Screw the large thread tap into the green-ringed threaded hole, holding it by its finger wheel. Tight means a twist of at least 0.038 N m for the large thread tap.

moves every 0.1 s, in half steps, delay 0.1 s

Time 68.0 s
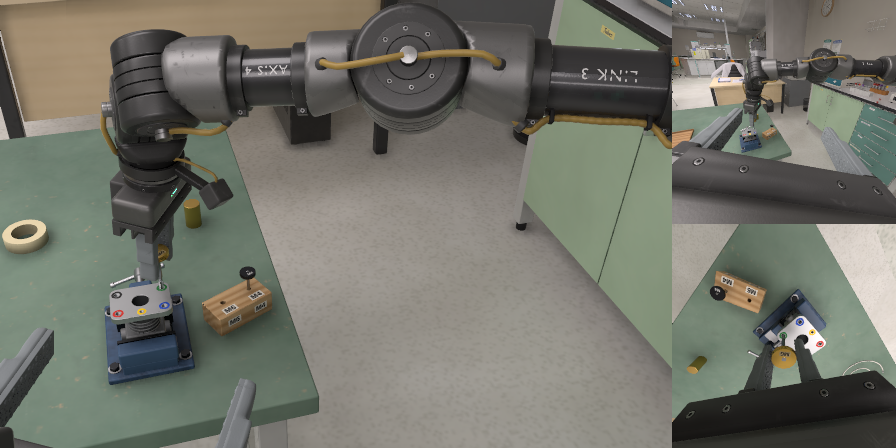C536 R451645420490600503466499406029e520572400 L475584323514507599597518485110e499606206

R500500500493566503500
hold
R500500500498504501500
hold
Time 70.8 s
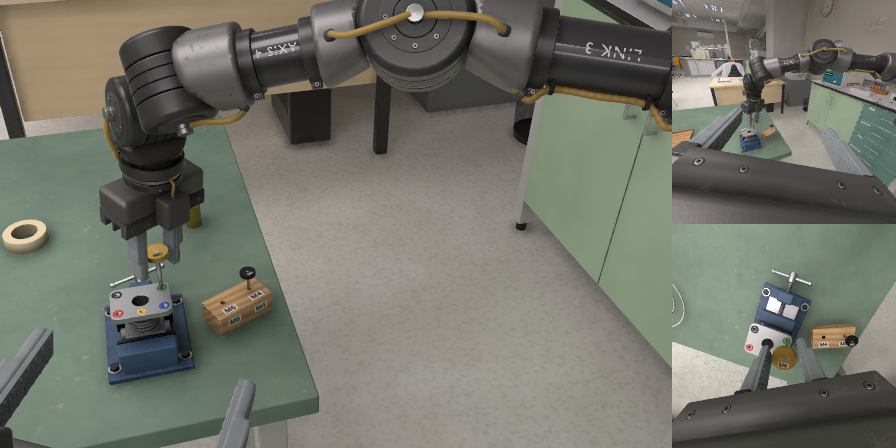C536 R450645420490599502556504583036e522564406 L475584323514507599597518485110e499606206

R500500500513384497500e497502497
R500500500513382497500e497504495
R500500500511382498500e500504498
R502500500511384498500e503500503
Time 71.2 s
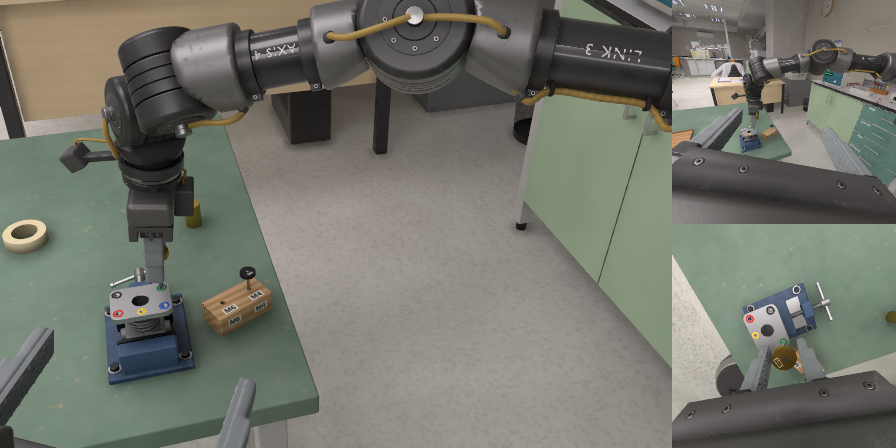C536 R450645420490600502476495597036e521564406 L475584323514507599597518485110e499606206

R501498502511386498500e501500502
R500500500511386496495e498498500
R500498500509414498500e500496500
R500500498504456499500
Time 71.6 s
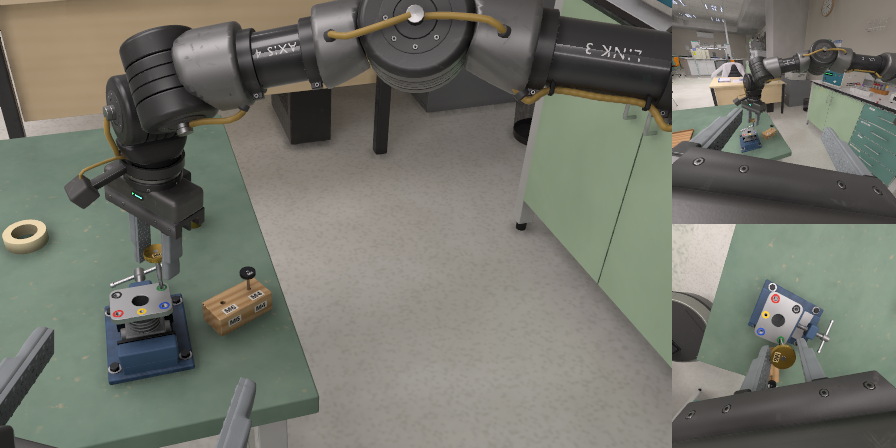C536 R451645420490600502413491549034e522564406 L475584323514507599597518485110e499606206

R500500500502488500495
hold
hold
R500500500500502500500
R500500500496530501495
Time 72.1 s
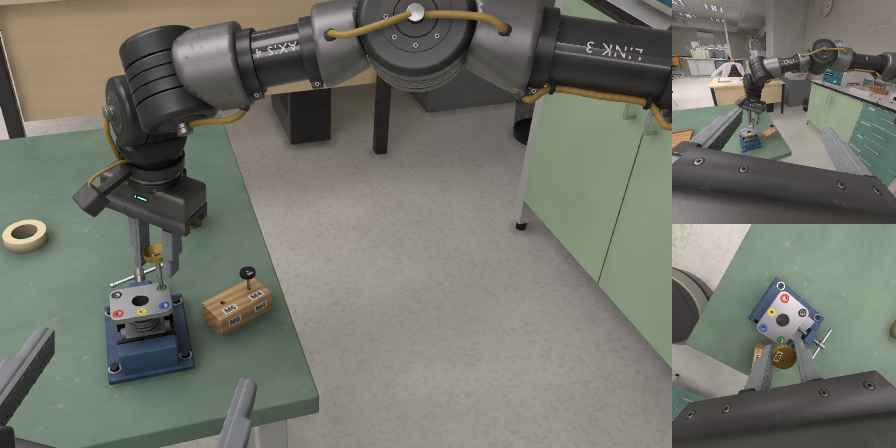C536 R451645420490599502408490539029e521564406 L476584323514507599597518485110e499606206

R500500500491576502500
R500500500489606502500
R500500500489616502500
R500500500489618502500e494530472
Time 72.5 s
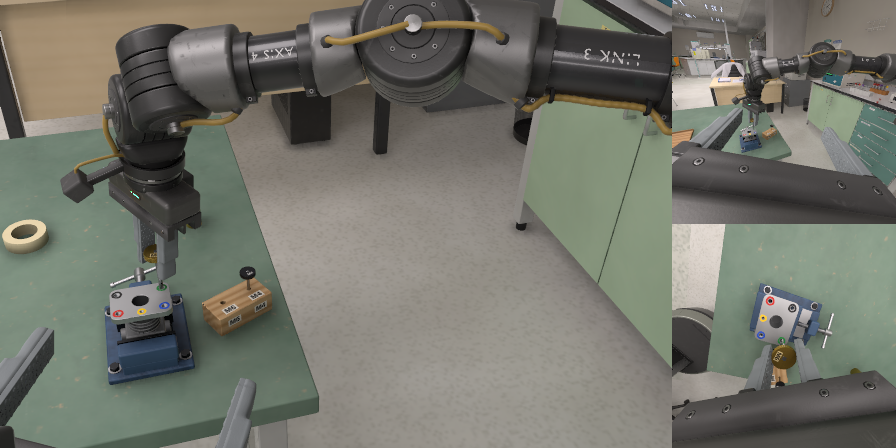C536 R451645420490599502434492575029e521568404 L476584323514507599597518485110e499606206

R500500500489616504500e496512491
R500500500487616503500e502502500
R500502500487616503500e501500502
R500500500487618503500e500500502
